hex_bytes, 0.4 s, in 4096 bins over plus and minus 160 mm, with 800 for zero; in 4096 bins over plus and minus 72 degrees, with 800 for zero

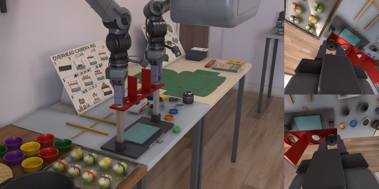R 62 482 1477, 1 100 0, 39 0 92, 33. L -80 481 1223, 0 100 0, 12 0 99, 33. Base. Camera 1480, 0 35 93, 100 0 0

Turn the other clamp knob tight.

7FA7FB801801805A4185A8008008007FE80186484B800800800
